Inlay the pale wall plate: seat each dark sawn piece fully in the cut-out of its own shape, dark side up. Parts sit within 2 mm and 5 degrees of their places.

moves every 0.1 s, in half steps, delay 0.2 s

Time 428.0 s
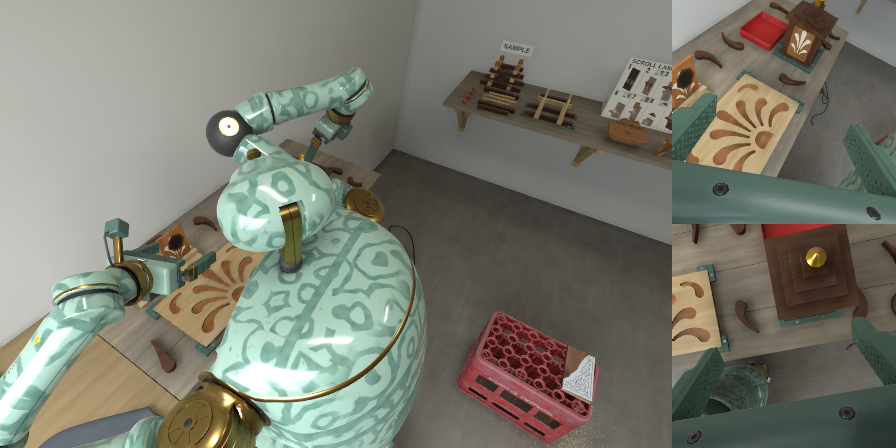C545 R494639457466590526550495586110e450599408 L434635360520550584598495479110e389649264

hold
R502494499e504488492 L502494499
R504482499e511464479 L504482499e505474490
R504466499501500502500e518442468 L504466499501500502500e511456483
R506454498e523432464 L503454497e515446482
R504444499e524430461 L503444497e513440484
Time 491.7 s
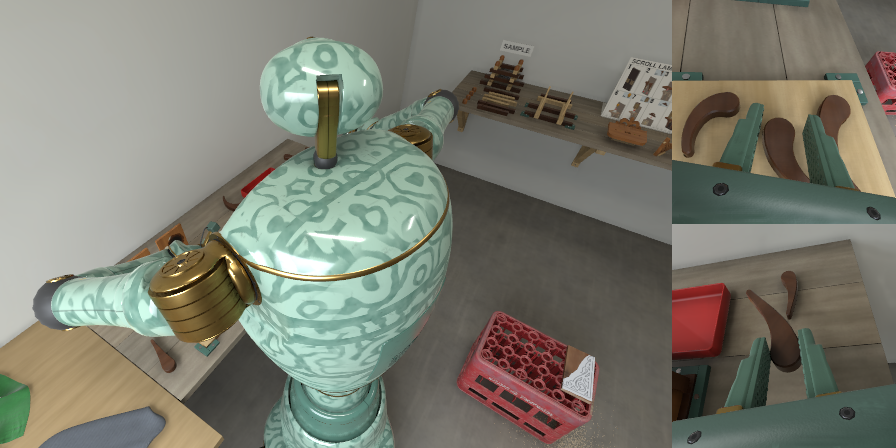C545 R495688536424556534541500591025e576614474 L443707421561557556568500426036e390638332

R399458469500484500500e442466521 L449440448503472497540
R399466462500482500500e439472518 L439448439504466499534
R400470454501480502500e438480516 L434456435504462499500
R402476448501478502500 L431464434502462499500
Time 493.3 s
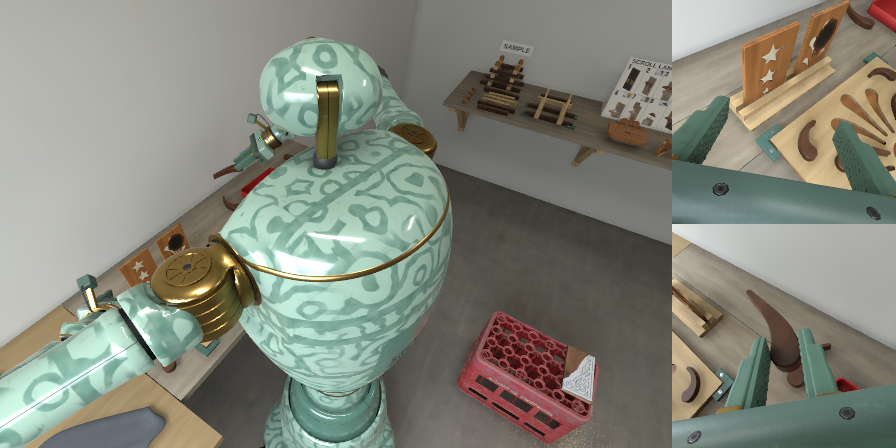C545 R425674479421555473468501595025e527602481 L386682367484553583598501518090e400611264

R483516385500464500500 L425512428497466497500
R490518385500464500500 L435516439497472497500
R496522384500464500500 L454516455497478499500
R501524387500464500500 L468512471497486499500
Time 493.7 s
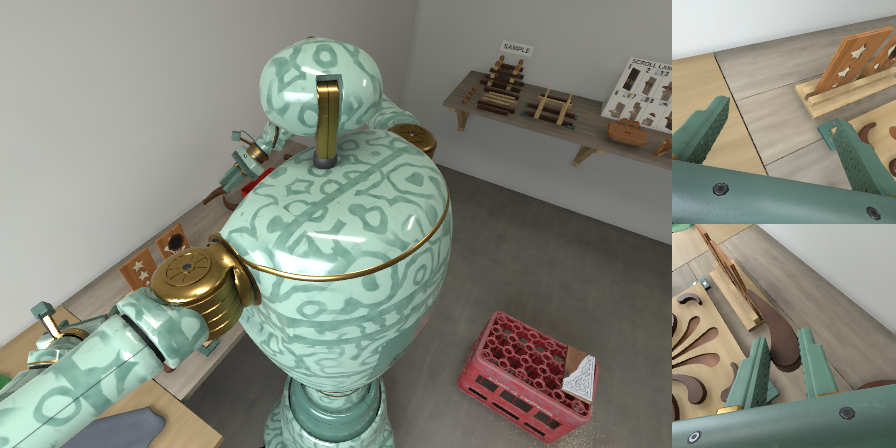C545 R421678455431555453444501583025e518604479 L369685352465555576591499542090e408609256

R506526387500464500500e449514478 L484506487
R510528388498464501500e446518475 L496502495500498500500
R514532388500464500500
R518534393500464500500
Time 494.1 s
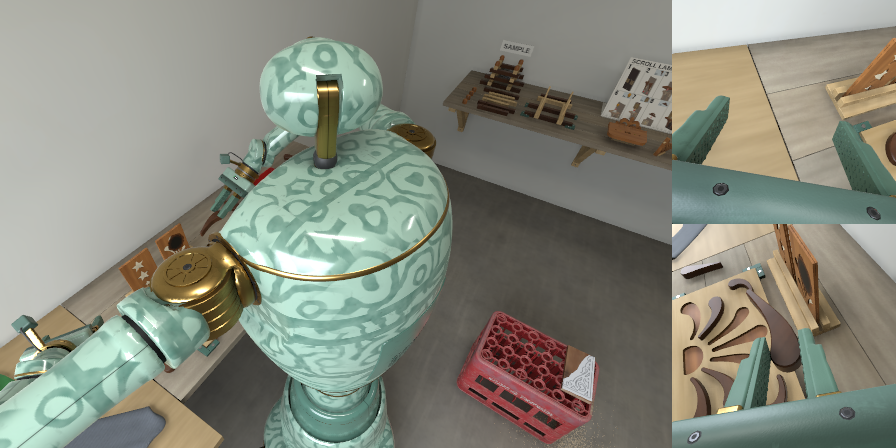C545 R421683431446555436424501565025e508607475 L363687346460557572587499550090e409609256

R523534394500466500500
R526536397500466500500
R524534408500470500500
R522532422500474500500
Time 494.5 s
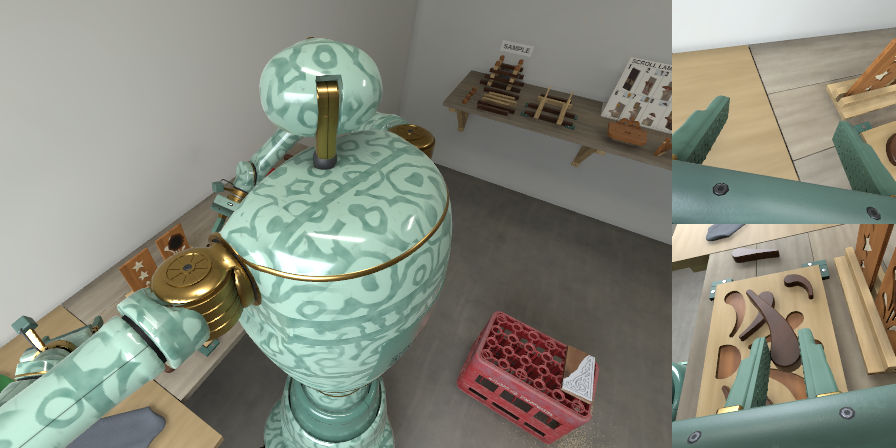C545 R425690408464555425410501544025e498612469 L363687346459557572587499550090e409610255

R519526442500482500500
R514518463500488500500
R508508482
R502502495500498500500
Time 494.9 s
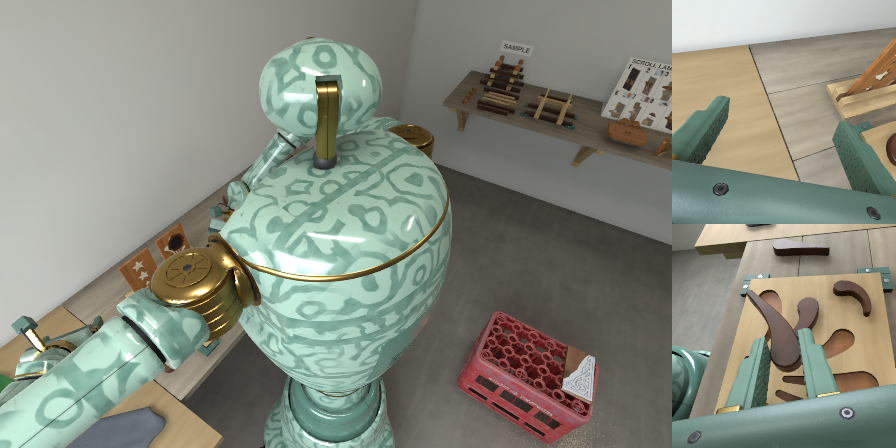C545 R429697393477555420404501528025e491618463 L363687346459557572587499550090e409610255

hold
hold
B500499501
B502494506
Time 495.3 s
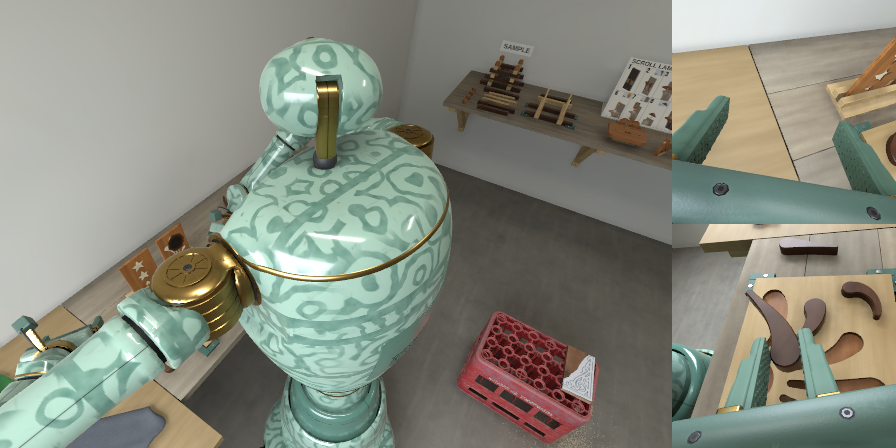C545 R430697392478555419403501526025e490619462 L363687346459557572587499550090e409610255

B504483515
B508471526
R504498505500500500500 B511460536
B514451545
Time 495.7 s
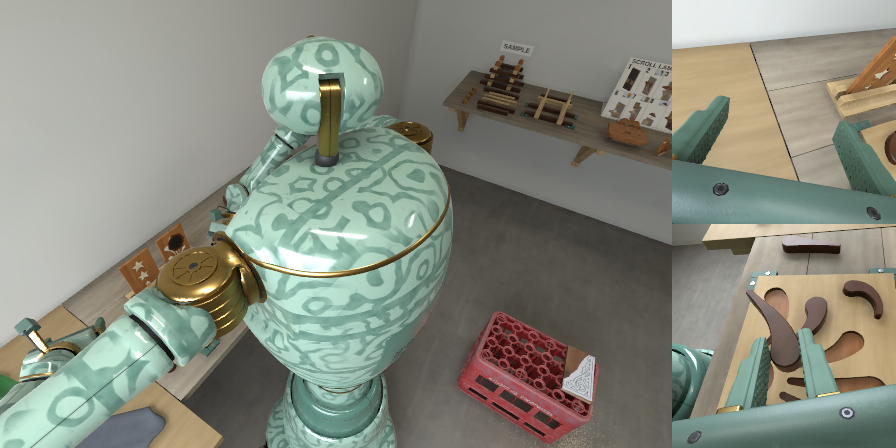C545 R431697393481555419403501523025e489619464 L365687346457556571585499552090e413610256

B516443552
B518439556
B519437558
B519437557
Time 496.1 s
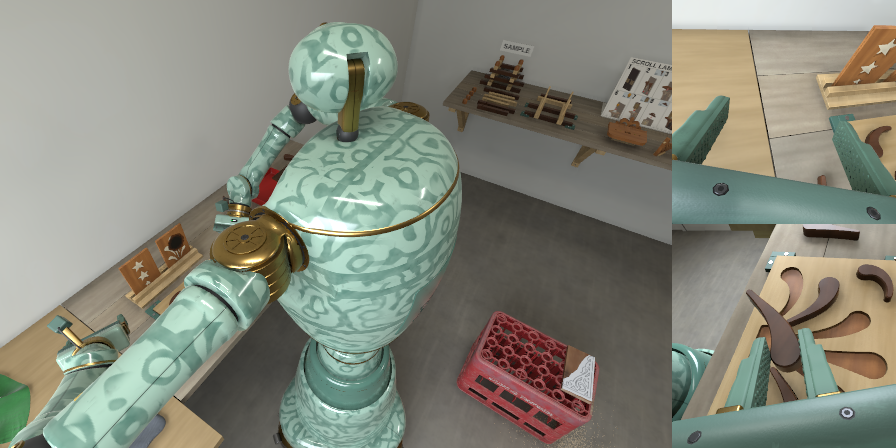C545 R436697402492555417401501510025e484619479 L377687346448556564577499563090e434610263

B517439555
B515445550
R501500497 B513453543
B511462534
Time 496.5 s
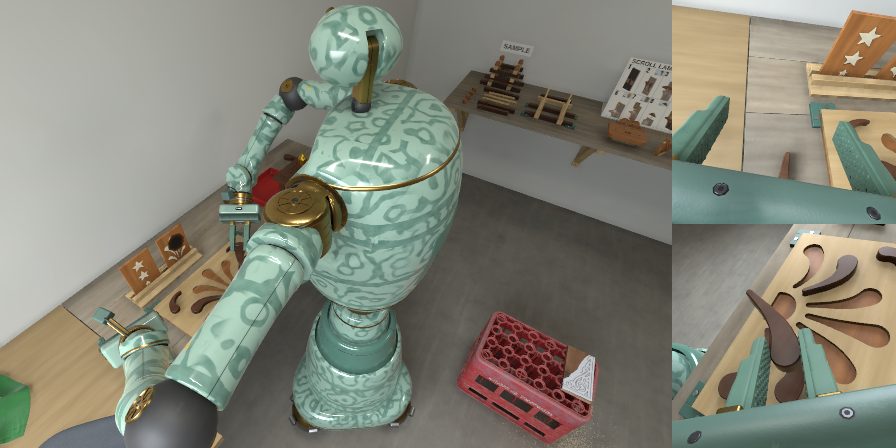C545 R440697414506555417400501493025e474619497 L391687350438557555566499575090e462610277

B507473524
B504485513
hold
hold
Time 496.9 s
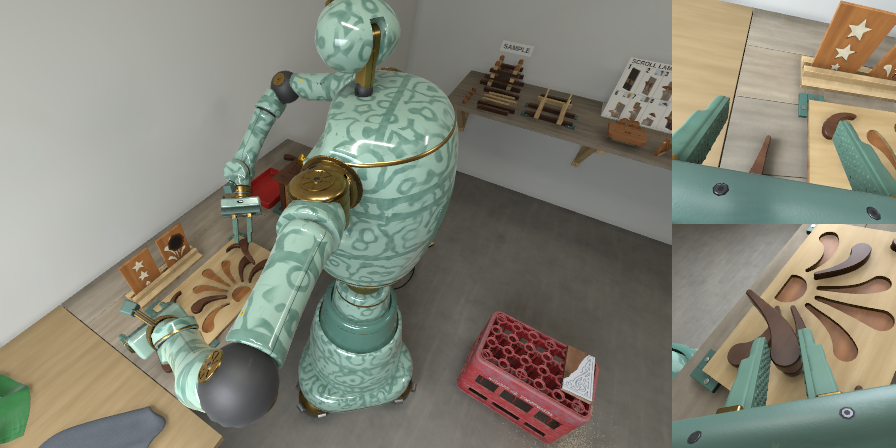C545 R441697421514555417401501484025e467619508 L399687353433557549559499581090e477610288

hold
hold
hold
R492502495
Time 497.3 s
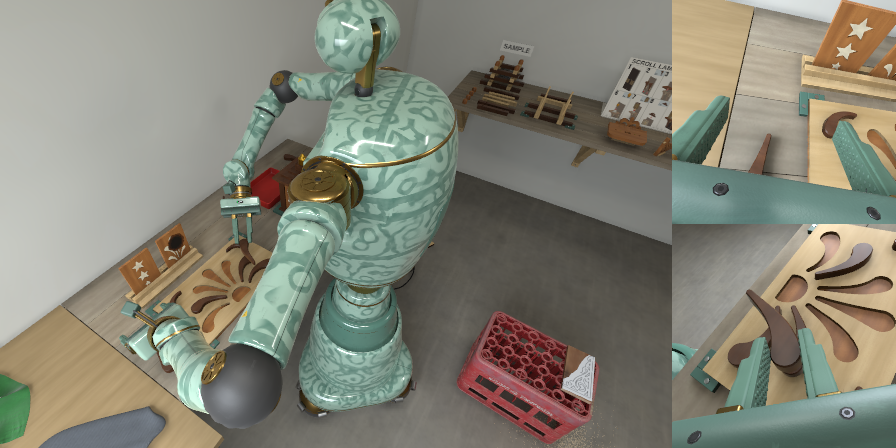C545 R441697421514555418401501484025e466619509 L399687352433557549558499581090e478610288

R480508486
R467518480
R459528476498500501500
R455530476
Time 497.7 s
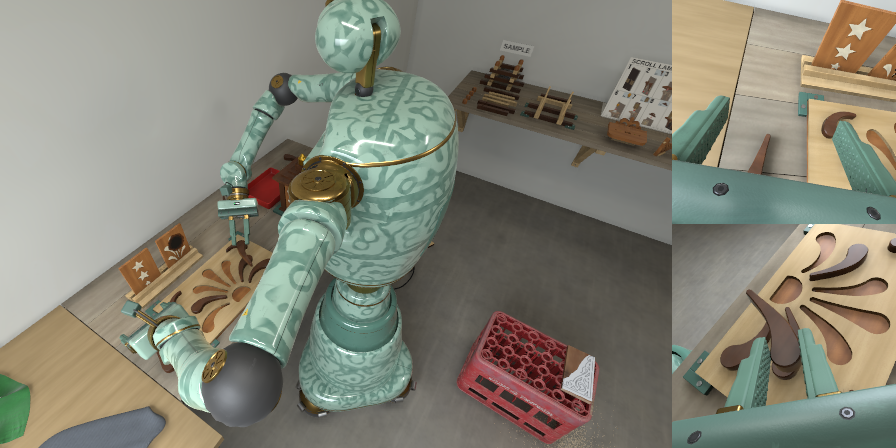C545 R438699419514555418401501484025e466620507 L399687352433557549558499581090e478610288

R456530480
R465524487
R476518492
hold
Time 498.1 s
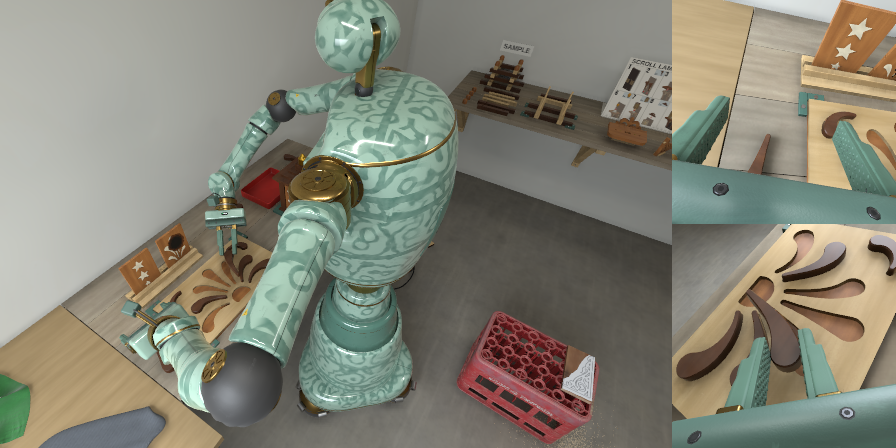C545 R429705415514554417401501484025e464628497 L399687352433557549558499581090e478610288

R496502499
R500500500
hold
hold
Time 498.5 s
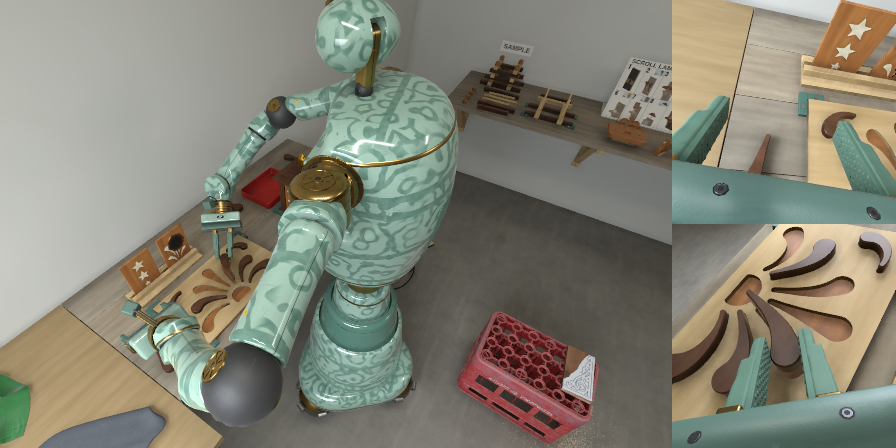C545 R426707414514554417401501484025e464631492 L399687352433557549558499581090e478610288

hold
R499504504
R498510505
R499514503
R502514499
R502514499
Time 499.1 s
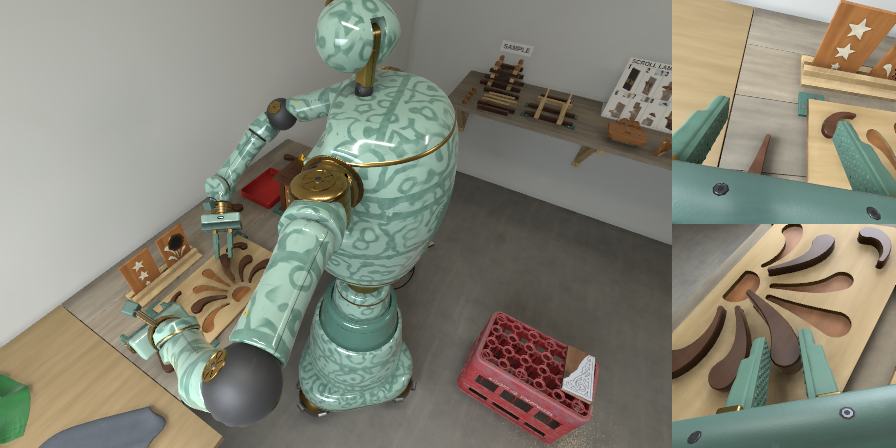C545 R426709415514554417401501484025e465632492 L399687352433557549558499581090e478610288

R503514497
R501514497
R500514500
hold
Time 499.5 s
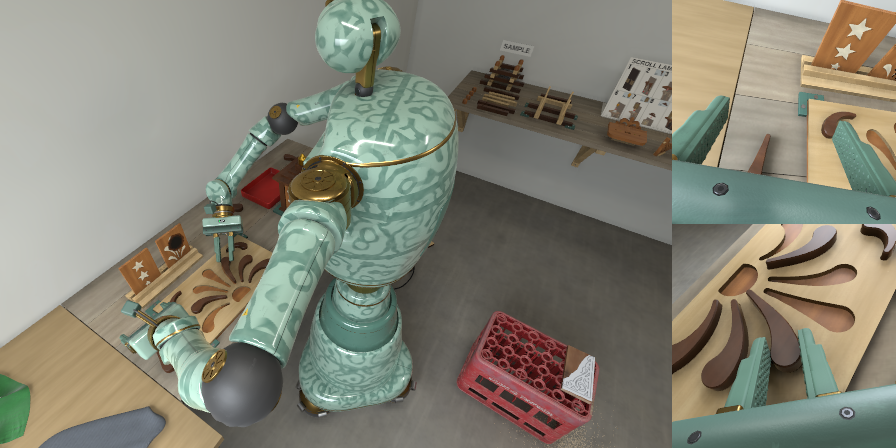C545 R427712414514554417401501484025e465635490 L399687352433557549558499581090e478610288

hold
hold
R500502500502498499510
R501502502502498499508
R501500502501500502500
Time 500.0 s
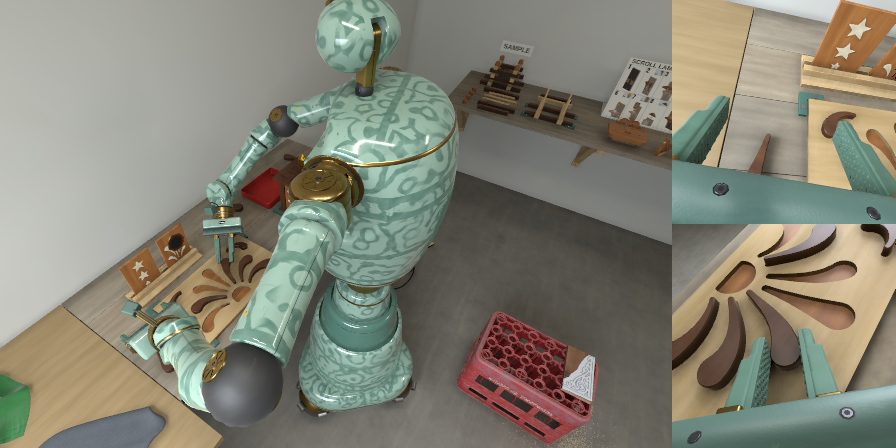C545 R426713414514554417401501484025e466636489 L399687352433557549558499581090e478610288

R502494499
R500486500
R500478500
R499470504500502500500
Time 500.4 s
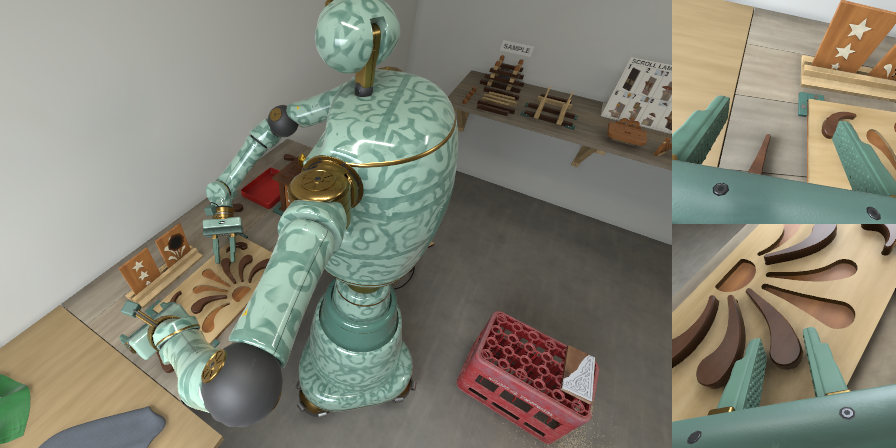C545 R426713415514555417401500484033e466636489 L399687352433557549558499581090e478610288

R498462513500506500500 L501500502
R496454531500516500500 L503504514
R493448550500526500540 L507510531500498500500
R490448565500532500500 L511514553499496498500
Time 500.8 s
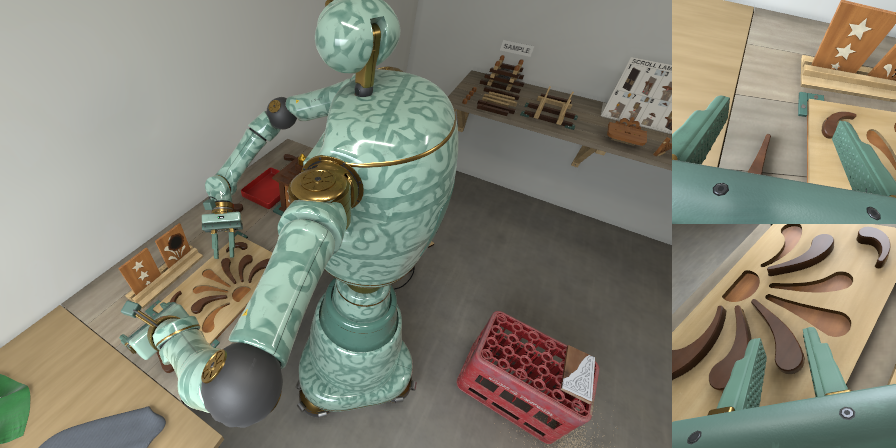C545 R426707416512555417401500486033e465631494 L399687352433557549558499581090e478610288

R489452574502536499500 L512516572497494497508
R489460581501538497500 L513518589497492497500
R492468582499538498500 L517518598498490494500
R492474584500538500500 L516516603498490494500e412534556
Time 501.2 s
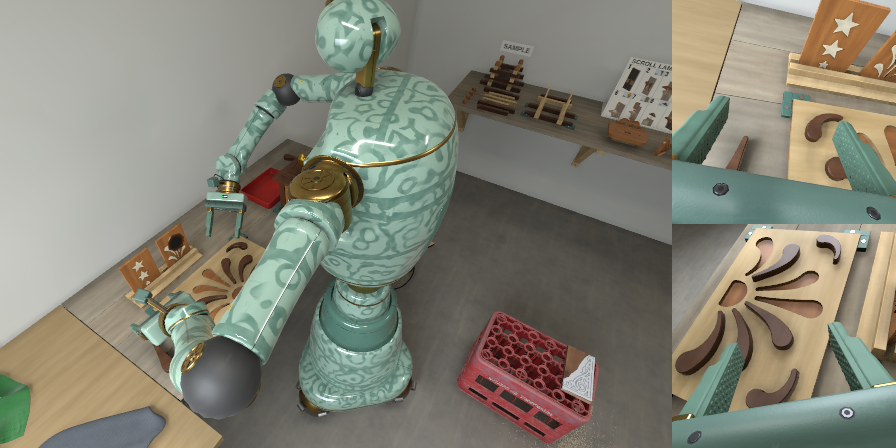C545 R424696428493556417400500508073e468620513 L401690363433558547556499583098e469611291

R494476587500538500500 L514512603496488495500
R494480589500538500500 L514510603496488495500
R495482591502538499500 L512506602495486493500
R499486592502538499500 L512504602497486492500
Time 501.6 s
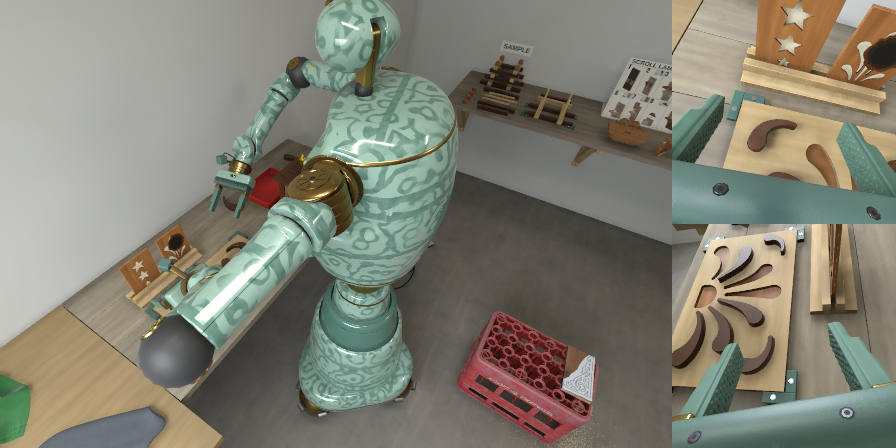C545 R422690446471556423407501536073e478615529 L404693384432561540550499587098e451617303

R503490595502538499500 L512502602497486492500
R506492598500538500500 L514502603497484492500e442540615
R507494600499538498500 L514502601495484493500e452536620
R512498602501538497500 L514502603497484491500
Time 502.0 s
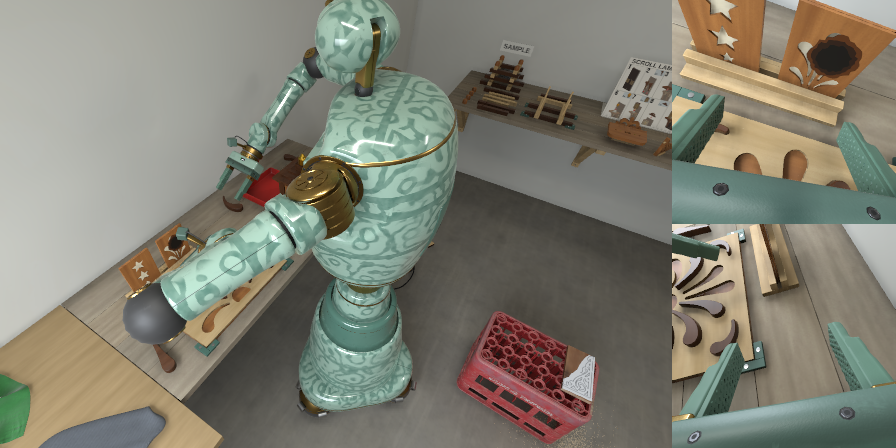C545 R422687466451558435420501560073e491612541 L406694405431565532541498591098e435627323

R515498605502540499500 L516502601497482491500
R520502608502540499500 L516502601497480491500
R527506609500538500500 L518502602497480491500
R531508608500536500500 L518502602498480488500
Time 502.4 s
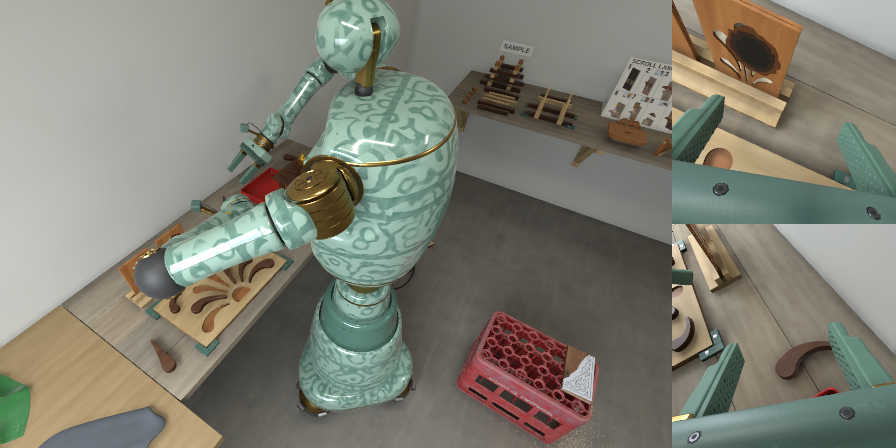C545 R424687487435559451441501580073e505611550 L409695427432570522529499596098e427634348

R535508608500536500500 L520504601500480487500e514514620
R541510606499534498500 L522506601500480487500
R549514604501532497500 L524508600500478487500
R553516600502532499500 L528510599500476487500
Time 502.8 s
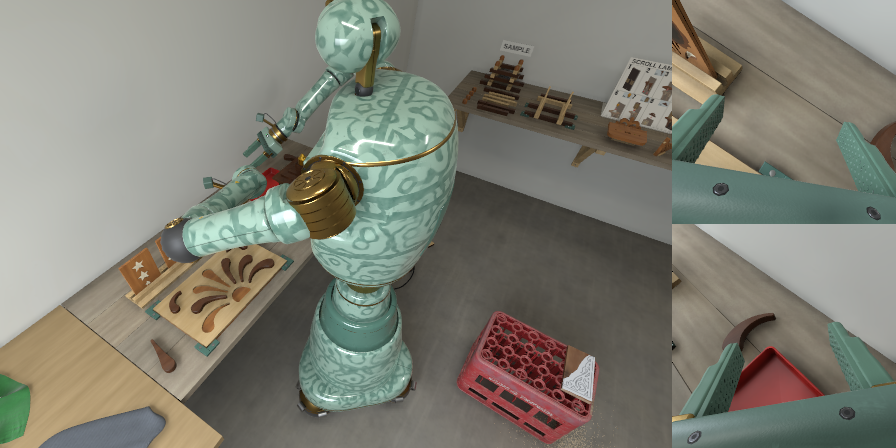C545 R430688511425559471465501593073e522613555 L413696448436576510514499599098e429640374

R557518596502530499500 L531514595500476487500
R563520592500526500500 L533516584500480489500
R568520588500524500500 L532516571503482490500
R574522581500522500500 L530514547502486493500
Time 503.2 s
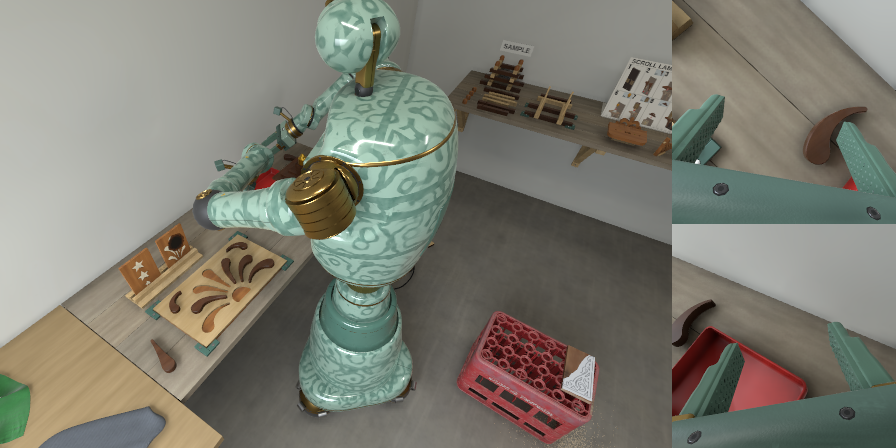C545 R441692532421560489487500599073e538615556 L418698469443582498497500600098e438642399

R576524574500518500500 L524510525502492495500
R571524561500514500500 L512504509501496497500
R564524547500512500500
R548522532 L500500500
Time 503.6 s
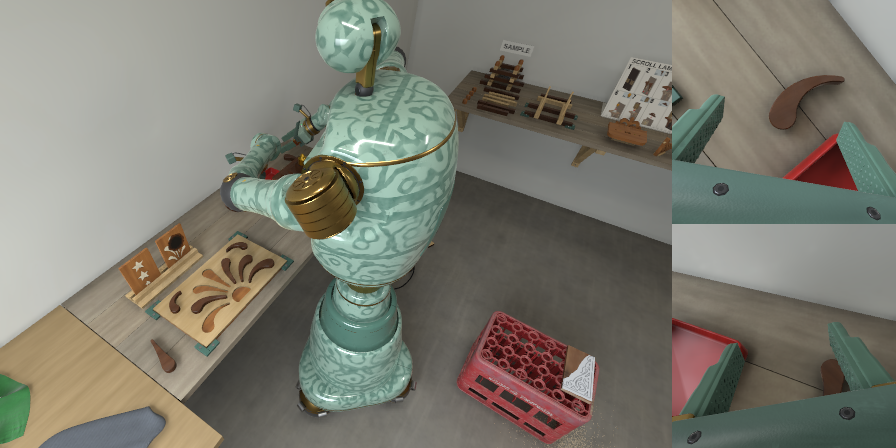C545 R456696550420560502502500600073e552614555 L425701480448585493486500599098e448641412

R532518518500504500500
R515512507
hold
R500500500
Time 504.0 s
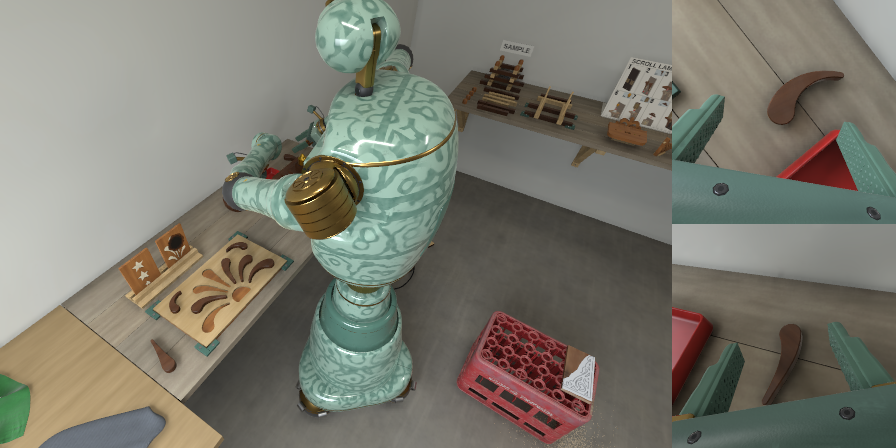C545 R467701557421560506508500600073e556613554 L425701481449586493485499599098e449641413

hold
hold
L493508498500500500460
L489520498500500500460
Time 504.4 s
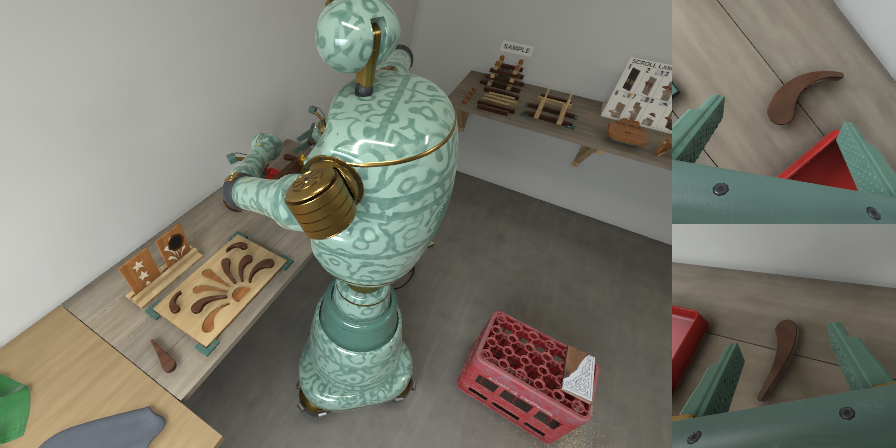C545 R467701558421560507509500600073e556613554 L425701481449586493485499599098e449642413

L484532497503500501467
L484538497
L488538496
L493532498500500500500
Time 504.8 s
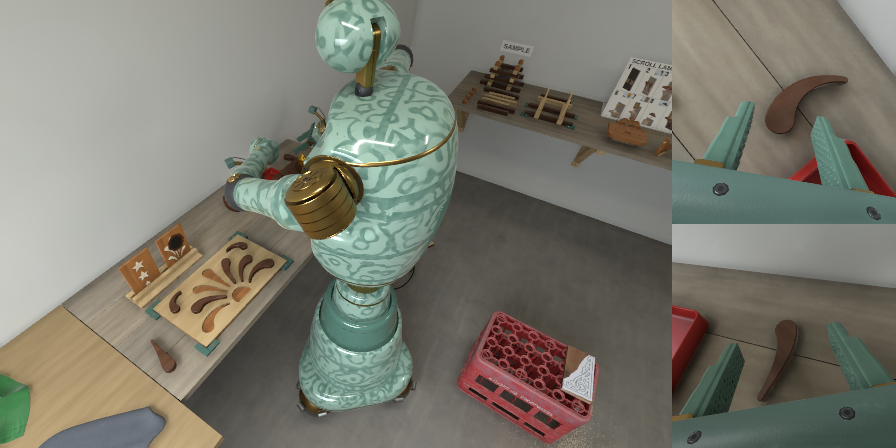C545 R467701558421560507509500600073e556613554 L422706480448585493485499599051e450642413

L497524499
L500516500
L500508500
hold
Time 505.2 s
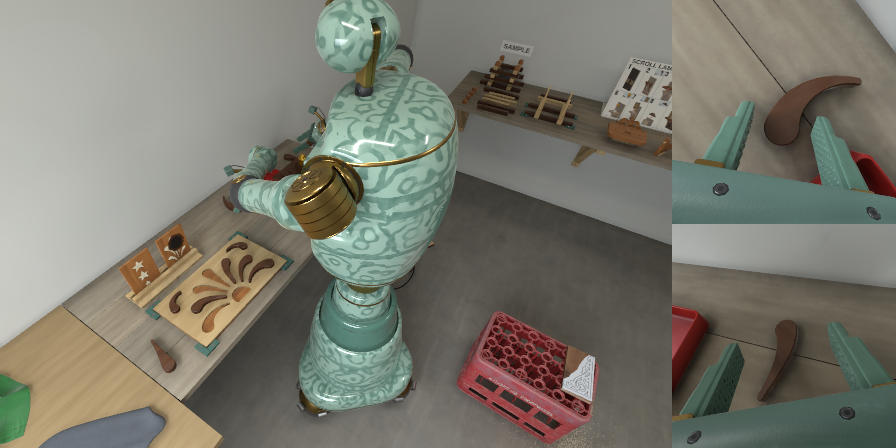C545 R467701558421560507509500600073e556613554 L421713480448585493485499599051e452644414

hold
L502498499500500500468
hold
hold
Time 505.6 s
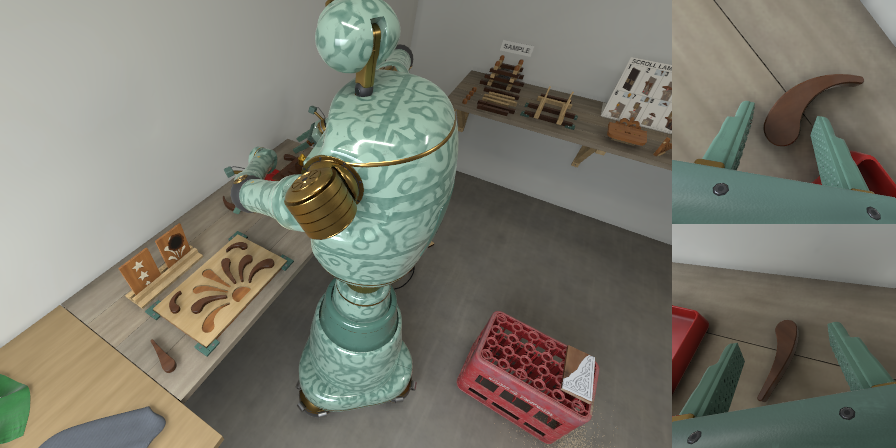C545 R467701558421560507509500600073e556613554 L421714480448585493485498599051e453645415

L500500500
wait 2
L500492500504504499500
L498482501508510499500
L494470500515516499500
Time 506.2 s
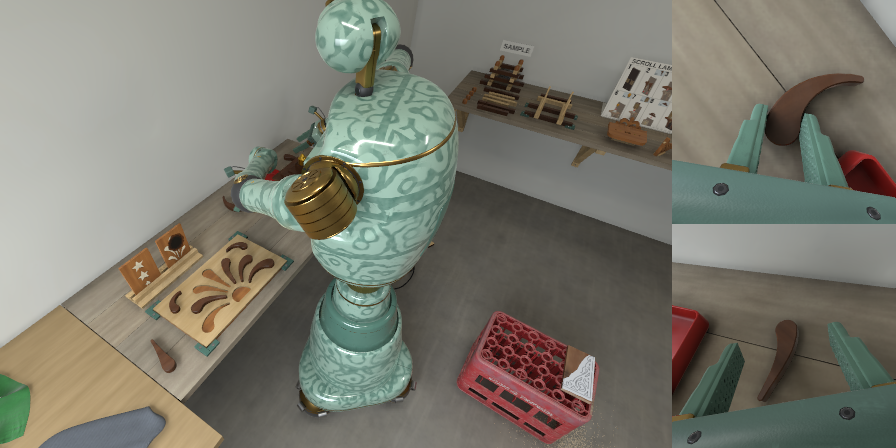C545 R467701558421560507509500600073e556613554 L421713480448585493485499599029e453645415

L494460500519520499500
L493454494526522501500e438486429
L493452488529522504500
L494454479532520505500
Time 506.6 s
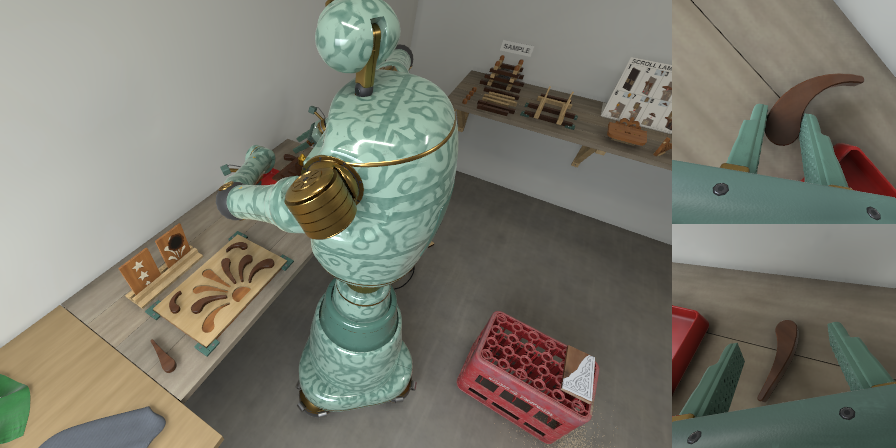C545 R467701558421560507509500600073e556613554 L420708481449586507496489599029e444644406

L494460472532518505500
L495464463532518507500
L497468456535518508500
L499472449535516508500
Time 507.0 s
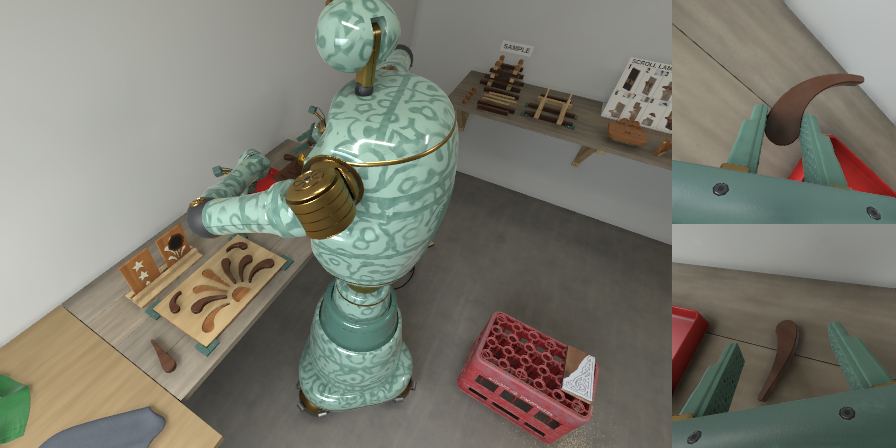C545 R467701558421560507509500600073e556613554 L419698477449579533511468594029e433642388

L500476442535516508500
L501480432534516511500
L503482422532518512500
L504484411531520514500
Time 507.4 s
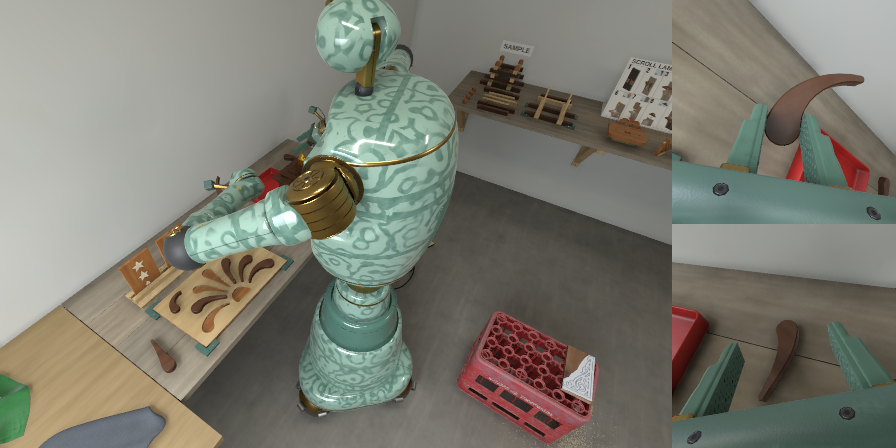C545 R467701558421560507509500600073e556613554 L419692466450565558524447581029e429643365

L505486402527522516500
L508492395521524518500
L510496392514524520500
L510500392504526524500
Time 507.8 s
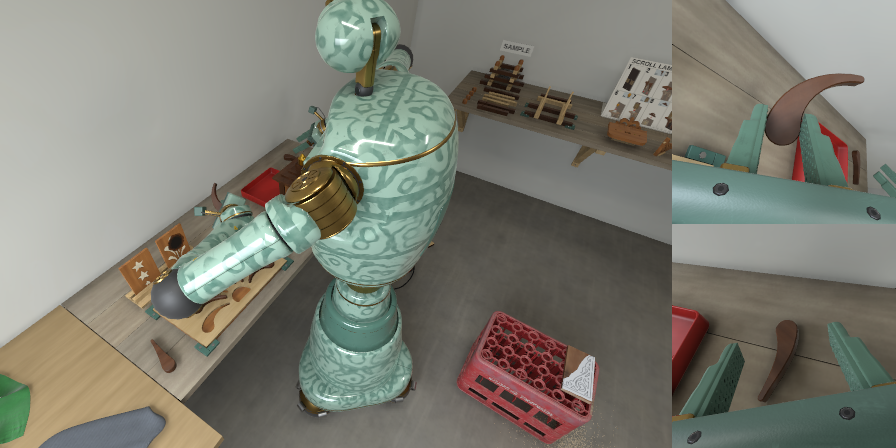C545 R467701558421560507509500600073e556613554 L420688448455546577540434563029e435642337

L510504394496526525500
L509510397487526524500
L509512403483526523500
L508512410478524521500
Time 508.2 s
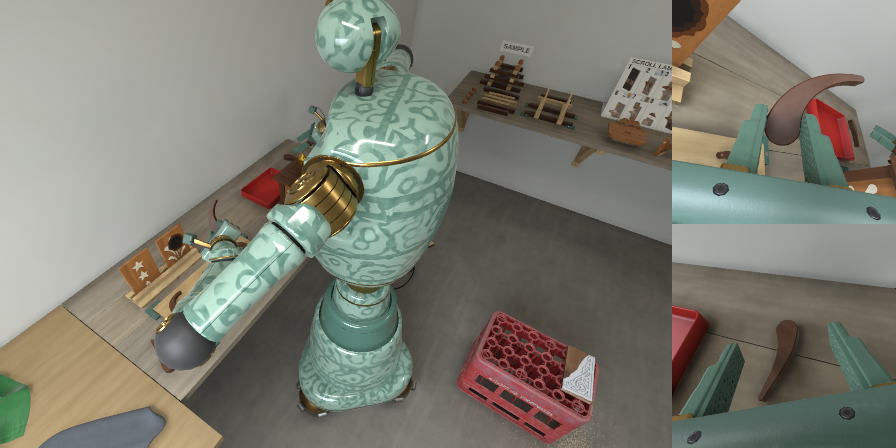C545 R467701558421560507509500600073e556613554 L422687426463535586561439551029e448637313

L508514416475522520500
L506516423473522519500e544470463
L504520424470520517500e541474468
L505518426469520514500e529466474
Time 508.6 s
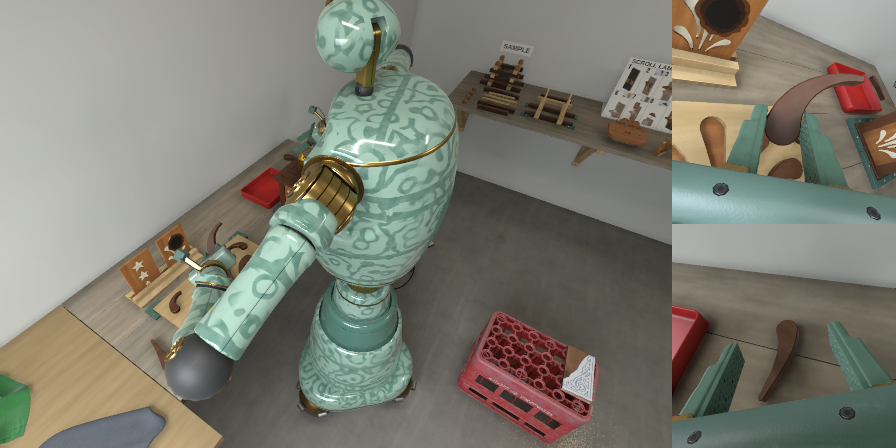C545 R467701558421560507509500600073e556613554 L424690407472543586578457547029e459628301

L503518427468518512500
L502520429468516512500
L502524429466516510500
L503528427465514509500
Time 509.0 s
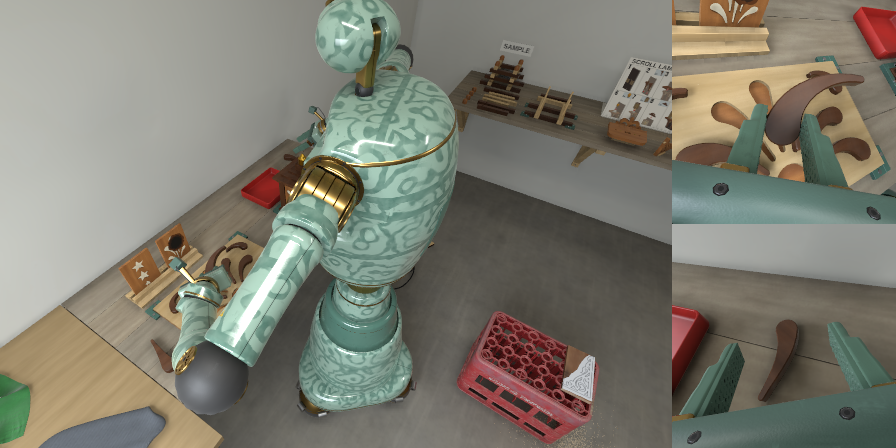C545 R467701558421560507509500600073e556613554 L425694391478559578588477542029e465621295

L501530427464512507500
L501532434467510503500
L500532442471506502500
L501530457478504499500
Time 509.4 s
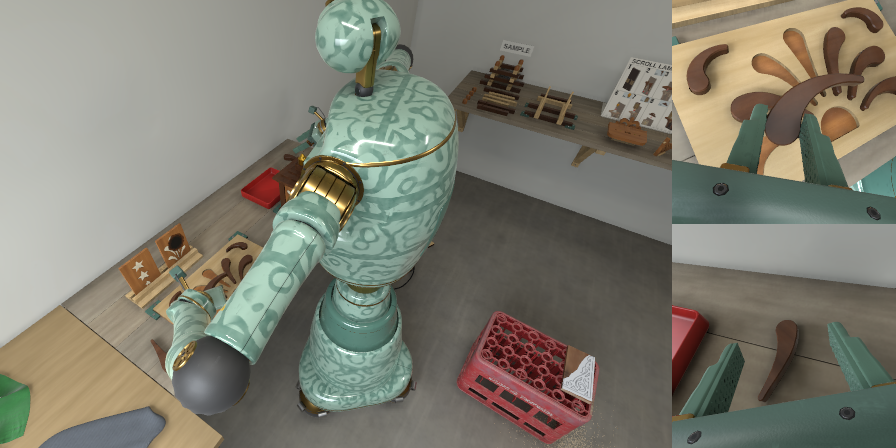C545 R467701558421560507509500600073e556613554 L425700376481575563593493536029e467614293

L500526472485502499500
L500516487
hold
hold
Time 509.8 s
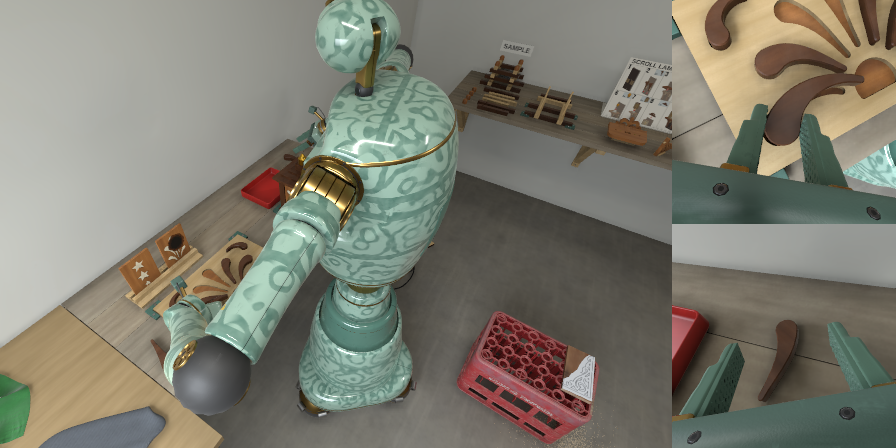C545 R467701558421560507509500600073e556613554 L425707366483585550594499534029e467614293

hold
hold
R485506501500500500473 L502504499
R467514502 L502508499
R450524503 L503512501500502500500
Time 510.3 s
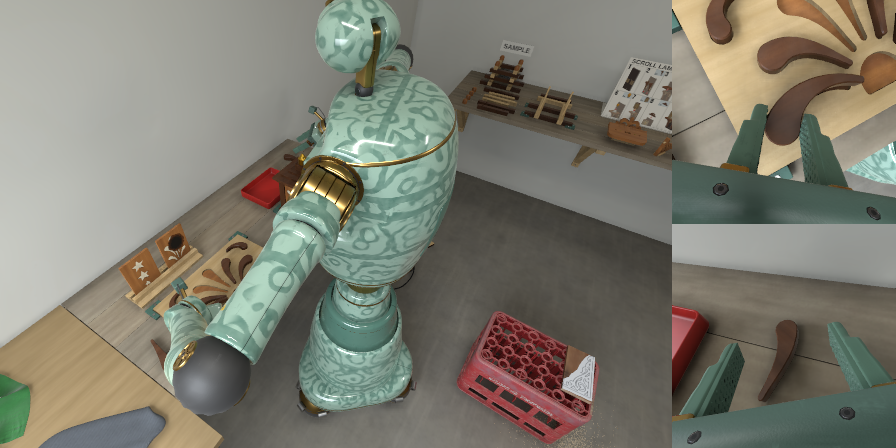C545 R467702558421560507509500600071e556613554 L425708366482585550594500534029e467614293

R446530505 L501512502
R460536502 L502514499500498500500
R479540501 L502516499
R494536500 L502516499
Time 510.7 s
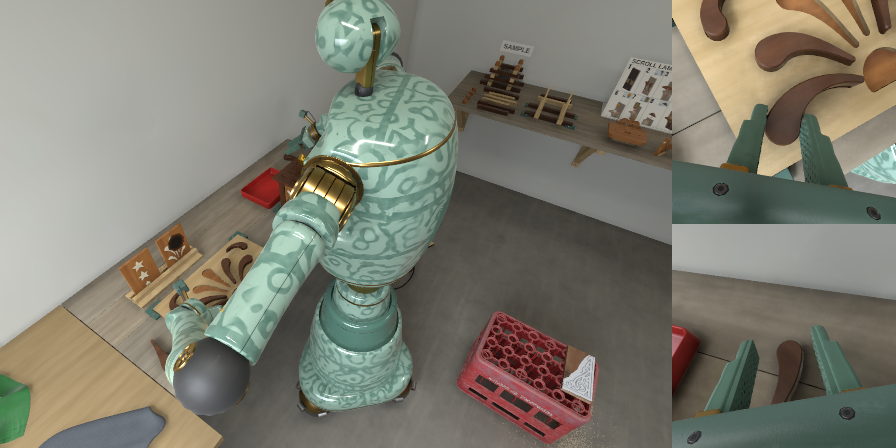C545 R457707559421560507508500600046e549619555 L425710366483585550594500533029e467616293

R498524501 L500512500
R501512502 L500506500
hold
hold
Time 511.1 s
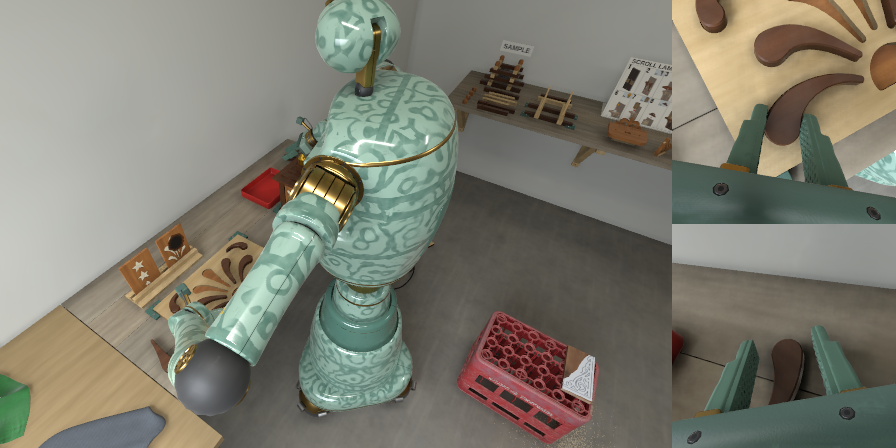C545 R455714559421560507509500600046e544624554 L425713366482585550594499534029e467618294

R499500498502500499468
hold
hold
hold
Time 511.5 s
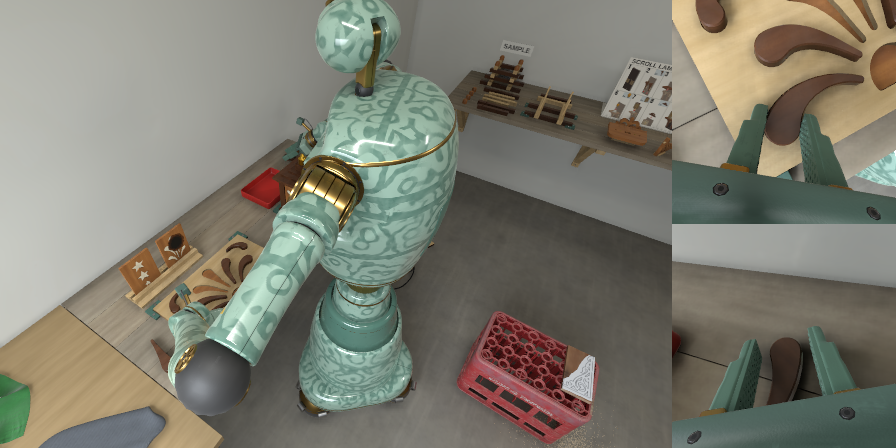C545 R455714559421561507509500600027e544625554 L425713366482585550594500534029e467618294

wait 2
R496484499 L500502500498500501510
R490466495 L500502500498500501509
R472452482500498500500 L500498500500500500500
R454444472500496500500 L499494498
